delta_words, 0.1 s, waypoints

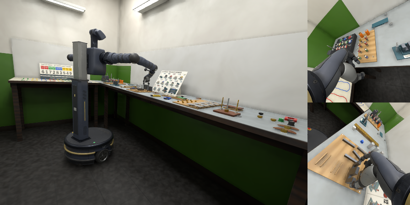R -79 120 1653, -1 100 2, -62 -3 78, 54, tips 15 -1 125, 15 93 126, 7 44 64, -10 41 57, -21 41 52. L -781 -2 2172, 0 100 0, -42 0 -91, 19, tips 15 -23 124, 15 -71 125, 7 -44 75, -10 -40 66, -22 -39 60. Base. Camera 1025, 2 19 98, 100 -8 0

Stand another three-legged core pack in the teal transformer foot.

R left 1 up 23 tipaway 0 close 15t500514501i501485501m500501498r500500500l500500500 L right 0 tipaway 0 open 1t500500500i500500500m500500500r500500500l500500500 B500500500
